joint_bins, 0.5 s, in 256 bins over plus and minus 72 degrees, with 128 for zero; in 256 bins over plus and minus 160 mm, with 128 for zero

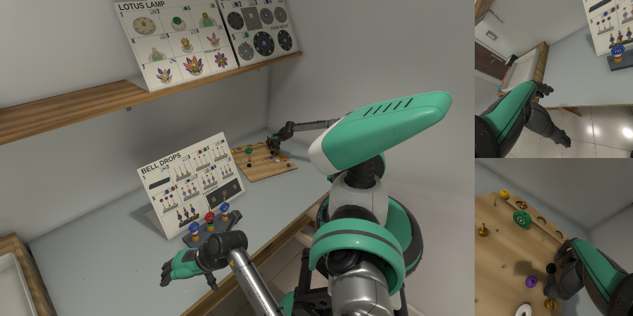R joints 90 100 -104 88 61 -39 53, 409 -670 19, 2 0 -100, 71 -71 1, 20, tips 17 22 107, 17 72 108, 6 43 75, -10 40 66, -22 39 59. L joints 51 98 -26 136 81 -70 45, 415 299 231, -1 0 -100, -100 0 1, 96, tips 15 12 123, 21 -106 124, 4 -106 125, -13 -107 122, -28 -104 102. Torso joints 224. Base. Camera 180 654 883, 26 -78 -56, -95 -31 0

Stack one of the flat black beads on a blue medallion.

126 126 126 126 126 131 131 54 128 128 128 128 128 128 128 128 128 128 128 128 128 128 128 128 128 128 128 128 128 128 255 128 128 128 128 128 128 128 128 128 128 128 128 128 128 128 128 128 128 128
